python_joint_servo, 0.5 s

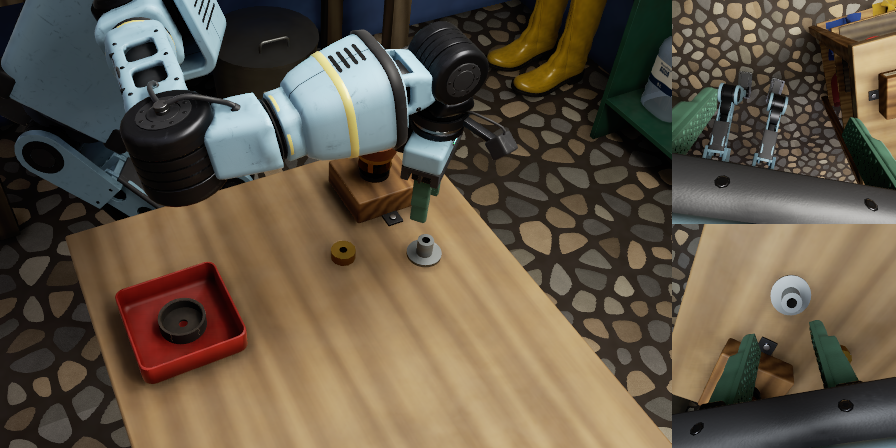R joints -37 106 80 100 -83 99 -134, 478 -456 92, -1 0 -100, -34 -94 1, 44. L joints 154 -1 -84 76 -60 102 -98, 425 -76 262, 0 0 -100, 0 -100 0, 110. Torso joints 322. Camera 379 -1176 782, -2 70 -72, 100 4 2
right.servo_j([-0.650, 1.856, 1.397, 1.744, -1.446, 1.725, -2.339])
right.gripper.move(0.044)
left.servo_j([2.690, -0.021, -1.457, 1.326, -1.051, 1.781, -1.706])
left.gripper.move(0.110)
torso.move(0.322)

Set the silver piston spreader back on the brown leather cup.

right.servo_j([-0.688, 1.848, 1.352, 1.710, -1.482, 1.647, -2.387])
